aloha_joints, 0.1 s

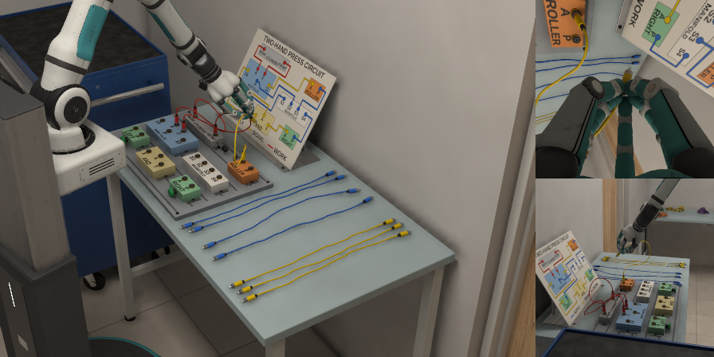R joints -5 27 120 101 -26 -52, 622 -57 220, 46 -39 -80, 46 -66 59, 9, tips 0 -13 148, 10 -3 146, 7 10 148, -7 10 147, -10 -4 147. Torso joints 793. Base. Camera -770 -1561 1346, 58 59 -55, 71 -70 0
[-0.092, 0.464, 2.096, 1.765, -0.458, -0.899, 0.06, 0.000, -0.013, 0.148, 0.010, -0.003, 0.146, 0.007, 0.010, 0.148, -0.007, 0.010, 0.147, -0.010, -0.004, 0.147, 0.793, 0.000, 0.000, 0.000]

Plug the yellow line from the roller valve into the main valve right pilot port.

[-0.201, 0.445, 2.109, 1.900, -0.488, -1.230, 0.00, 0.000, -0.010, 0.146, 0.010, -0.003, 0.146, 0.006, 0.008, 0.147, -0.003, 0.002, 0.143, -0.008, 0.001, 0.145, 0.793, 0.000, 0.000, 0.000]
